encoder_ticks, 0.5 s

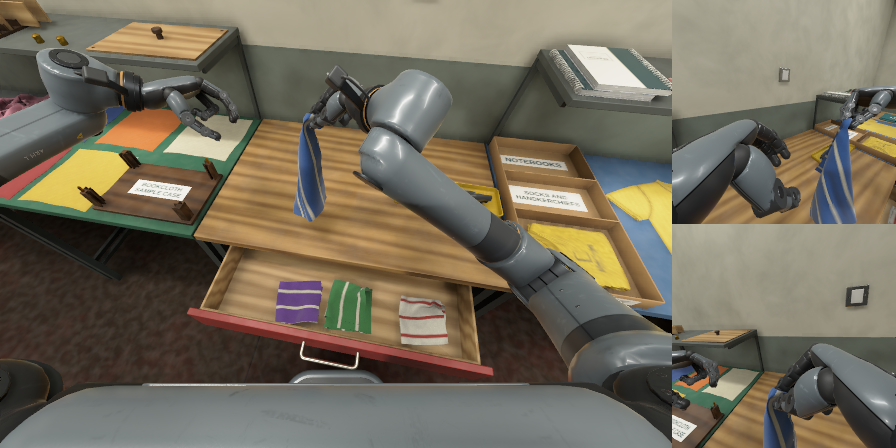R joints 38 32 -37 129 18 -75 91, 553 37 1130, 24 68 -69, 97 -16 18, 0, tips 16 40 124, 24 54 126, 6 51 125, -14 43 56. L joints 48 81 -53 82 -27 55 145, 589 231 1096, -20 -66 -73, -85 49 -21, 39, tips 16 -19 123, 26 -75 124, 6 -74 124, -13 -40 67. Torso joints 662. Base. Head 0 55. Camera 122 0 1406, 57 0 -82, 0 -100 0
2476,2408,1623,3516,2257,1199,3080,0,16,40,124,24,54,126,6,51,125,-14,43,56,2590,2968,1440,2982,1742,2678,3702,39,16,-19,123,26,-75,124,6,-74,124,-13,-40,67,662,0,0,2048,2047,2673

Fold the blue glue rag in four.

2477,2430,1653,3509,2351,1243,3010,0,19,63,115,23,40,121,6,40,119,-13,43,56,2590,2967,1440,2981,1742,2678,3701,39,16,-19,123,26,-74,124,6,-74,124,-13,-40,67,662,0,0,2048,2048,2673
